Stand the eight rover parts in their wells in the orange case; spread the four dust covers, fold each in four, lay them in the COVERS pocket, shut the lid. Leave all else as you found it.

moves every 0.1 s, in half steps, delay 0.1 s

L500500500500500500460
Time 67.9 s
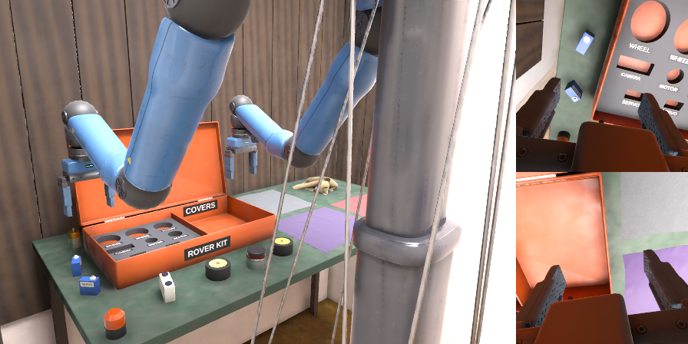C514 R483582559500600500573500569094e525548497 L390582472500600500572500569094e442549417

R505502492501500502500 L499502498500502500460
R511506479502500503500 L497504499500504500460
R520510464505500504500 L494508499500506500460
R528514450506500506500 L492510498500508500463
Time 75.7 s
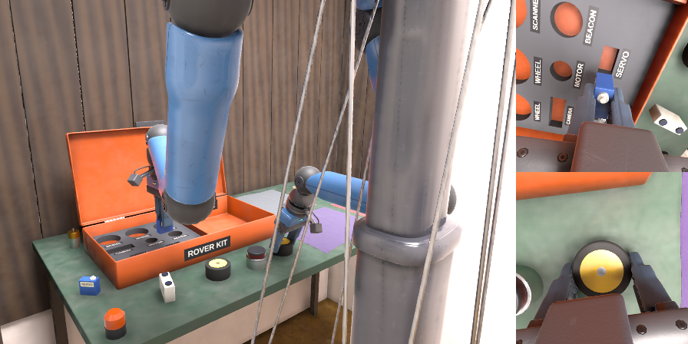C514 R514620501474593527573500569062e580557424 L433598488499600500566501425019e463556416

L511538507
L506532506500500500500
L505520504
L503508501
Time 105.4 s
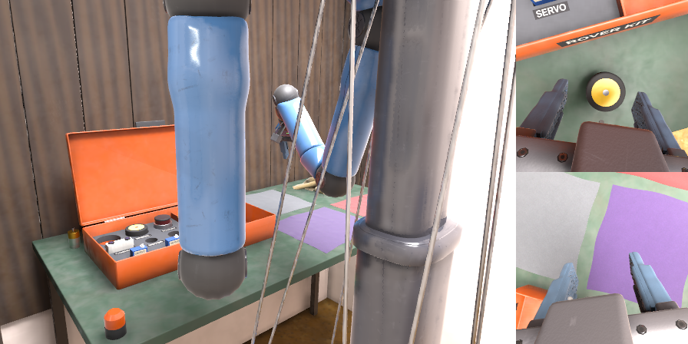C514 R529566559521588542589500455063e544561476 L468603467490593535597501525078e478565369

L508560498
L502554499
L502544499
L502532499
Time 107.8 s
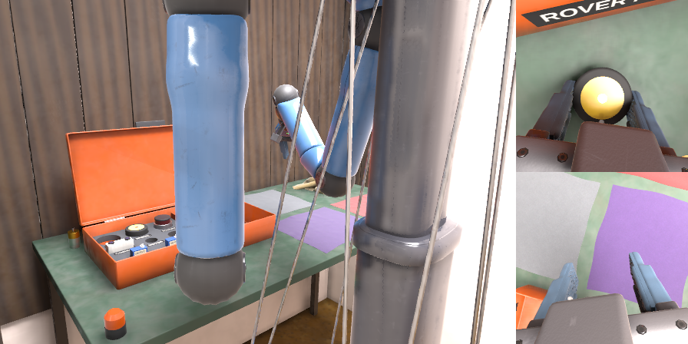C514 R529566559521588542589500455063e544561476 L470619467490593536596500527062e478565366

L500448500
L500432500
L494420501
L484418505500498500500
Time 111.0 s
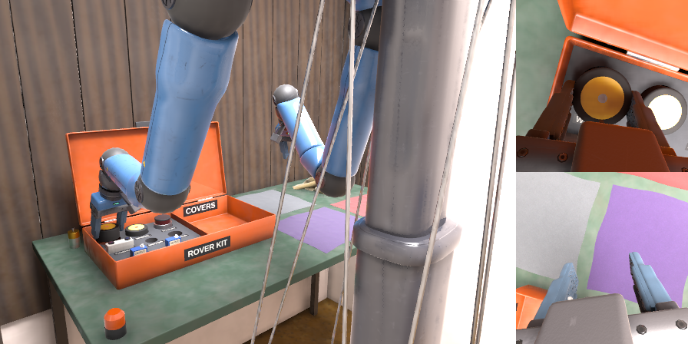C514 R529566559521588542589500455063e544561476 L388608499473593526569500572062e450551418

L500514500
L502514499
L502512499
L502510499
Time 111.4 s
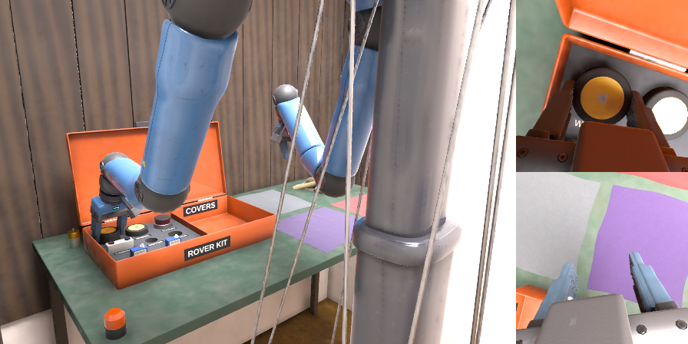C514 R529566559521588542589500455063e544561476 L388611499473593526569500572062e450551418

L500504500
L500500500
hold
hold
L500500500500500500510
L500500500500500500507
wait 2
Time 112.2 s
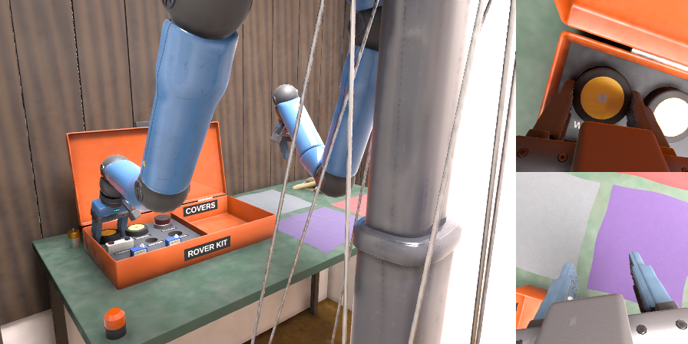C514 R529566559521588542589500455063e544561476 L388612499473593526569500572062e450551419

hold
hold
hold
hold
L501484497
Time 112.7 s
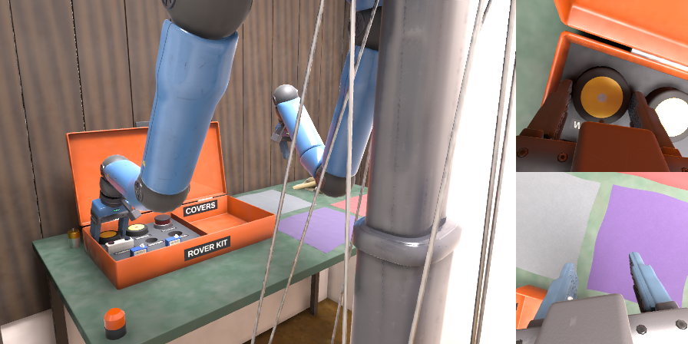C514 R529566559521588542589500455063e544561476 L388612499473593526569500572069e450551419

L502466496
L505446492
L509436485
L519448458499498498500
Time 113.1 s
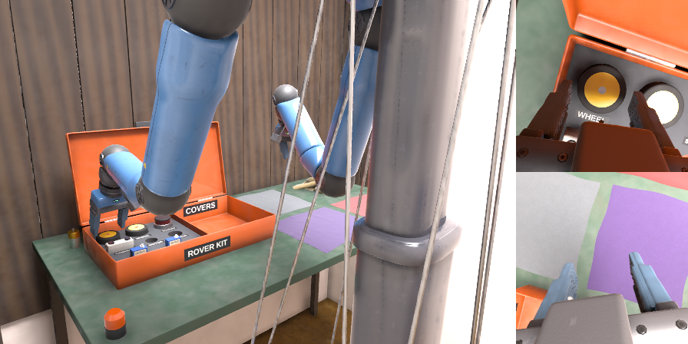C514 R529566559521588542589500455063e544561476 L389603498473593526569500572069e450552417

L530472430
L535488415498498497500
L536498410498496497500
L537502407496496498500
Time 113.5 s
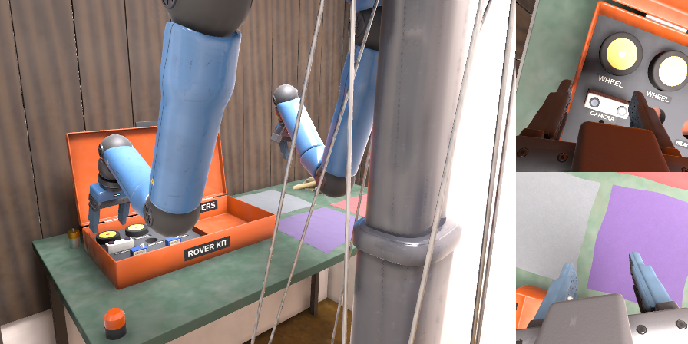C514 R529566559521588542589500455063e544561476 L396597483474593525568499573069e456558407

L538502409496498498500
L536502410498498497500
L538504409497498495500
L537502407495496496500
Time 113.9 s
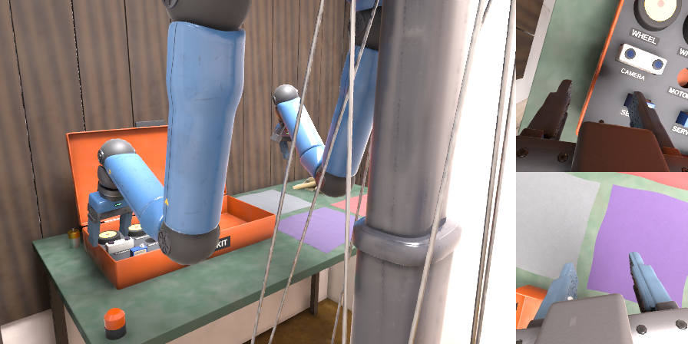C514 R529566559521588542589500455063e544561476 L404598462475594523566499575069e466564392

L537502407
L538502409496498498500
L538502409495498496500
L536502410498496497500
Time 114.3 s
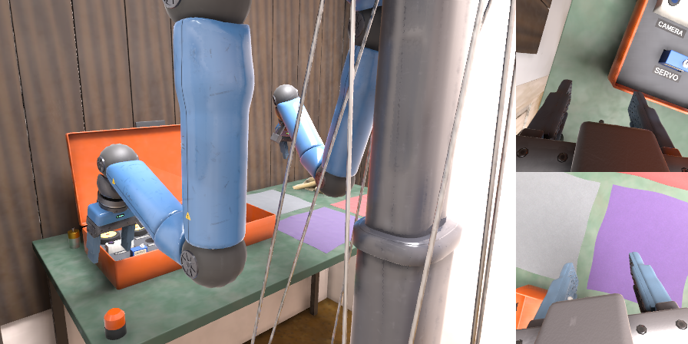C514 R529566559521588542589500455063e544561476 L412598442477595520565500576069e478565378

L536502410498496497500
L537502411496498498500
L535504412496498498500
L532520419496496498500
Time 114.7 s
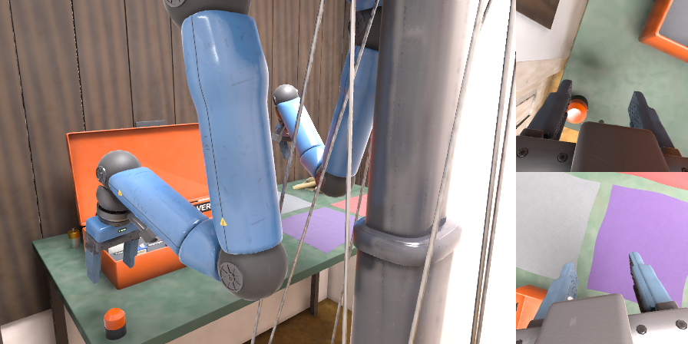C514 R529566559521588542589500455063e544561476 L420598422479596518563499577069e492563366

L528540431
L517558459
L507566484499500498500
L501560494
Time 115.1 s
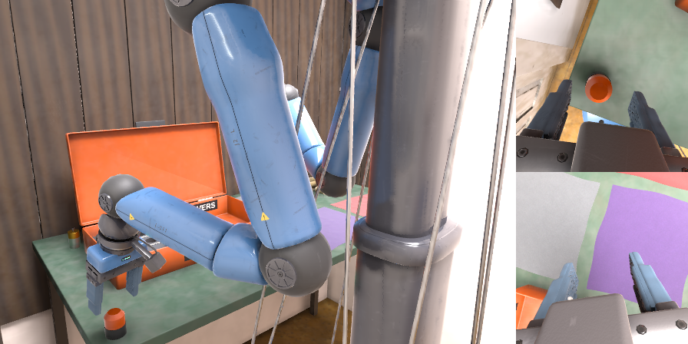C514 R529566559521588542589500455063e544561476 L425608410480596517562499578069e506559362

L499548498
L500534500
L502522499
L502510499
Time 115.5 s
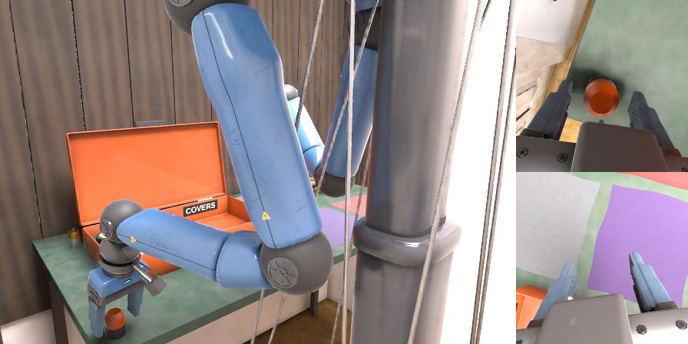C514 R529566559521588542589500455063e544561476 L425618410480597517562499578069e507559362

hold
hold
L498500501500500500460
L500500500500500500460
L500498500500500500460
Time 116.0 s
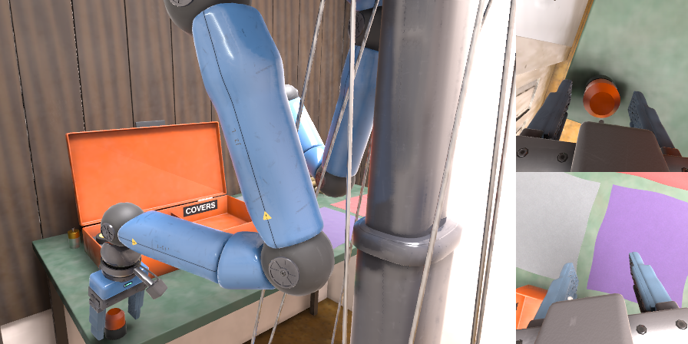C514 R529566559521588542589500455063e544561476 L425619409480597517562499578069e507559362

L500498500500500500460
L500500500500500500460
L500500500500500500490
L500500500500500500490
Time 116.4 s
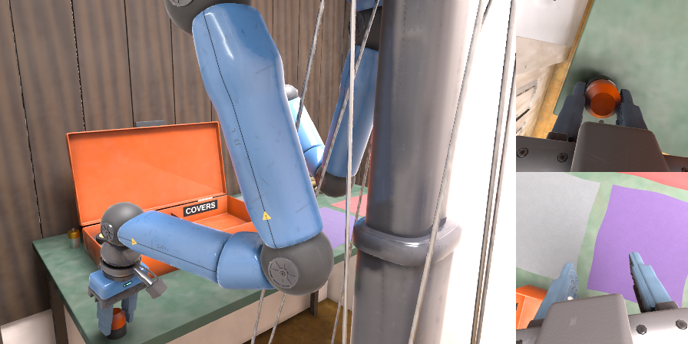C514 R529566559521588542589500455063e544561476 L425619410480597517562499578038e507559362

L500500500500500500490
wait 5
L500486500
L500468500
L500446500
L500430500
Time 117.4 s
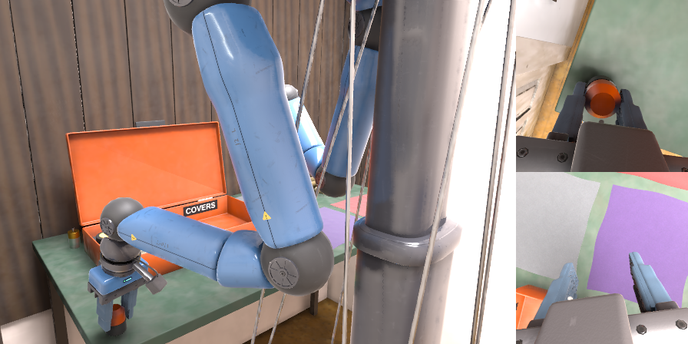C514 R529566559521588542589500455063e544561476 L425615410480597517562499578038e507559362

L500418507
L502418518
L503440547500504500500
L505466577500510500500
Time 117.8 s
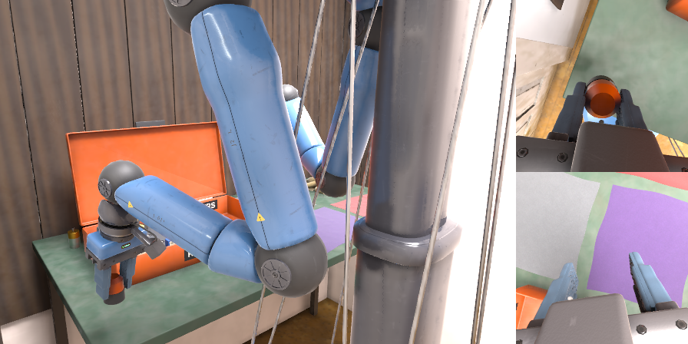C514 R529566559521588542589500455063e544561476 L425598411480597516562500578038e504560362

L507486592499512498500
L508498596502512499500
L508500596502512499500
L509500595502512499500
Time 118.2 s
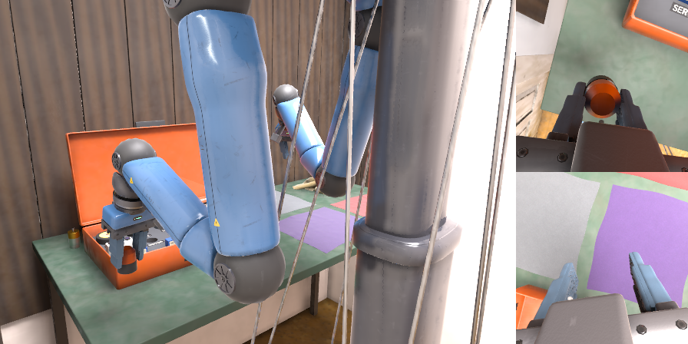C514 R529566559521588542589500455063e544561476 L427594430481597517568500573038e490564365

L509500595502510499500
L509502595500510500500
L508502596500512500500
L508500596502512499500
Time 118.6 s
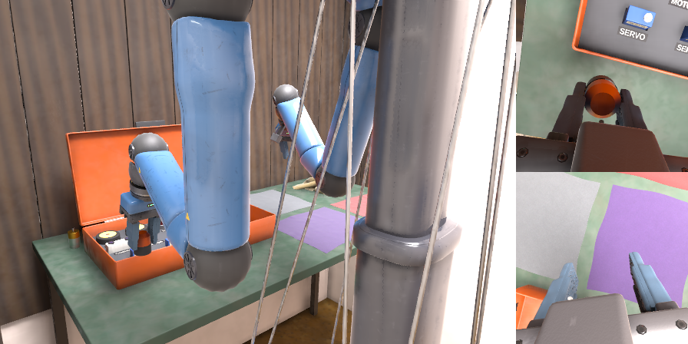C514 R529566559521588542589500455063e544561476 L429594451483597519574500567038e478565377

L508500596502512499500
L509500595502512499500
L508500594502510499500
L508498594501510502500
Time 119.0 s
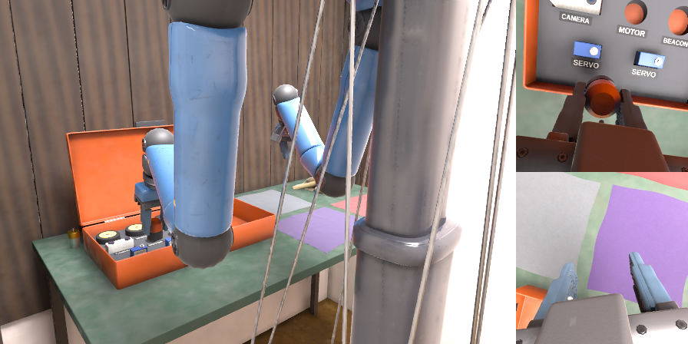C514 R529566559521588542589500455063e544561476 L431594473485597520580500560038e471564392

L508498594501512502500
L508500594502512499500
L508500594502510499500
L507504587500510500500
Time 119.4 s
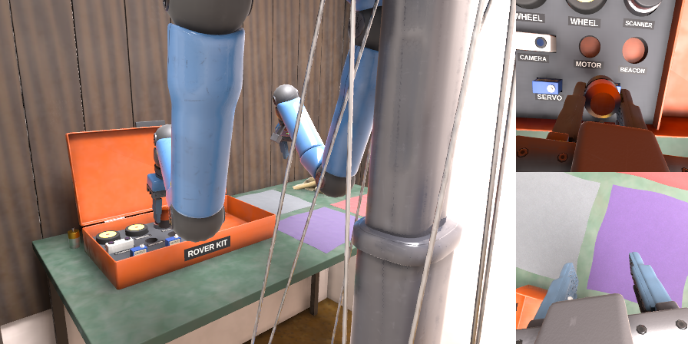C514 R529566559521588542589500455063e544561476 L433594494486597522584500554038e467559408

L507520569500508500500
L505538546502506499500
L502544522
L499542506
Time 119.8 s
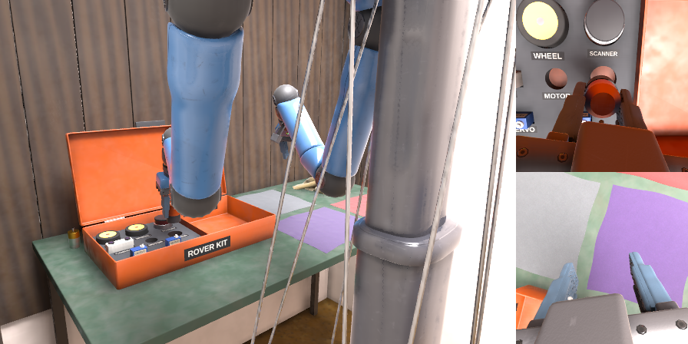C514 R529566559521588542589500455063e544561476 L434599509488597522587500548038e465554421

L498534497
L500522496
L501512497
hold
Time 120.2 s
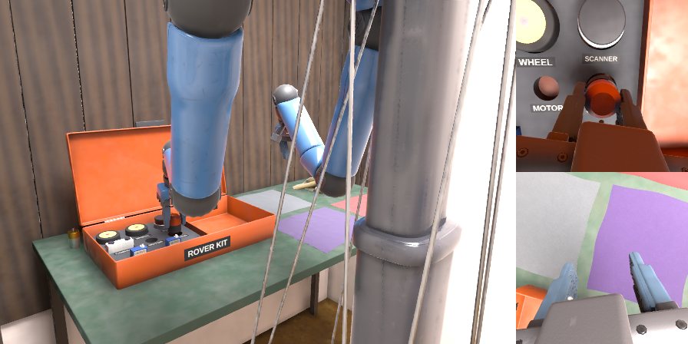C514 R529566559521588542589500455063e544561476 L434606510488597523588499548038e465554420

hold
L500498500
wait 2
L500506500
L501514502
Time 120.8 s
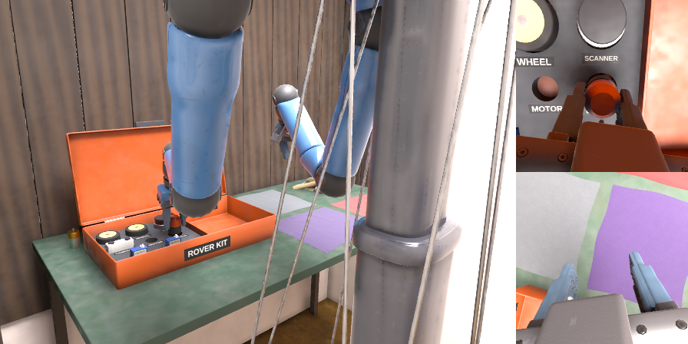C514 R529566559521588542589500455063e544561476 L434607510488597523588500548038e465554420

L501516502
L500516500
L499516498
L501514497
